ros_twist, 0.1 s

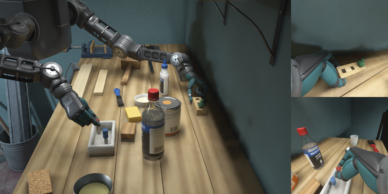R 487 -440 114, 56 32 -77, 50 -87 0, 3, tips 15 34 124, 16 58 126, 6 45 62, -10 43 56. L 762 10 20, 5 -72 -69, -98 -15 9, 22, tips 16 -21 124, 16 -72 125, 6 -45 63, -10 -43 56. Camera 913 -1207 633, -28 85 -44, 95 31 -1

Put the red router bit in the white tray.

right_twist: {linear: {x: 0.002, y: -0.004, z: -0.037}, angular: {x: 0.00, y: 0.00, z: 0.00}}
right_gripper: {position: 0.000}
right_thumb: {thumb_x: 0.000, thumb_y: 0.000, thumb_z: 0.000}
right_index: {index_x: 0.000, index_y: 0.000, index_z: 0.000}
right_middle: {middle_x: 0.000, middle_y: 0.000, middle_z: 0.000}
right_ring: {ring_x: 0.000, ring_y: 0.000, ring_z: 0.000}
left_twist: {linear: {x: 0.000, y: 0.000, z: 0.000}, angular: {x: 0.00, y: 0.00, z: 0.00}}
left_gripper: {position: 0.007}
left_thumb: {thumb_x: 0.000, thumb_y: 0.000, thumb_z: 0.000}
left_index: {index_x: 0.000, index_y: 0.000, index_z: 0.000}
left_middle: {middle_x: 0.000, middle_y: 0.000, middle_z: 0.000}
left_ring: {ring_x: 0.000, ring_y: 0.000, ring_z: 0.000}
